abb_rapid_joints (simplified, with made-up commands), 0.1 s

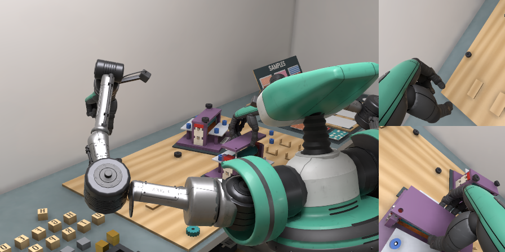R joints 116 48 -76 120 78 -81 50, 507 -72 961, -1 0 -100, 93 38 -1, 53, tips 16 12 124, 21 80 125, 4 80 126, -12 80 121, -28 90 109. L joints 125 70 -74 94 86 -87 19, 571 360 1052, 0 0 -100, -100 9 0, 15, tips 15 -26 124, 15 -68 126, 7 -44 74, -10 -40 66, -22 -39 60. Torso joints 123. Base. Camera -663 769 1566, 82 -45 -37, -47 -88 2
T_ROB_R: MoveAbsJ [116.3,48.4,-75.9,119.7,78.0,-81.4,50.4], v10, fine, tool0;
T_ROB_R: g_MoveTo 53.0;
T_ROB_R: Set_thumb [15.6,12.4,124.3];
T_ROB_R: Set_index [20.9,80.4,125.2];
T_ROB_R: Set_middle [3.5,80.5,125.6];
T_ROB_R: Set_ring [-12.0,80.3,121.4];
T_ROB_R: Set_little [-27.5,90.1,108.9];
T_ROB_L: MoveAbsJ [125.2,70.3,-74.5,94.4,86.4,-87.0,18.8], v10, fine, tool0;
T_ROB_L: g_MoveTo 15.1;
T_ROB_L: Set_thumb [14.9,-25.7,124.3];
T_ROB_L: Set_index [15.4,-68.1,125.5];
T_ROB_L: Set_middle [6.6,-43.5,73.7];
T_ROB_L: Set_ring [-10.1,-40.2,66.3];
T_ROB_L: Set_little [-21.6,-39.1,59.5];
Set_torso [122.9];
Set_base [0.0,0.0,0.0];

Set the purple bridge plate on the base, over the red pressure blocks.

T_ROB_R: MoveAbsJ [115.8,49.2,-75.8,120.6,77.5,-80.4,49.6], v40, fine, tool0;
T_ROB_R: g_MoveTo 38.2;
T_ROB_R: Set_thumb [15.7,30.3,122.2];
T_ROB_R: Set_index [20.8,72.1,125.1];
T_ROB_R: Set_middle [3.7,74.2,124.5];
T_ROB_R: Set_ring [-12.5,77.7,121.8];
T_ROB_R: Set_little [-27.5,90.2,109.0];
T_ROB_L: MoveAbsJ [125.2,70.4,-74.5,94.5,86.4,-87.0,18.8], v10, fine, tool0;
T_ROB_L: g_MoveTo 15.4;
T_ROB_L: Set_thumb [14.8,-25.6,124.3];
T_ROB_L: Set_index [15.4,-67.8,125.5];
T_ROB_L: Set_middle [6.6,-43.7,73.3];
T_ROB_L: Set_ring [-10.2,-39.9,66.0];
T_ROB_L: Set_little [-21.0,-39.2,58.8];
Set_base [0.0,0.1,0.0];
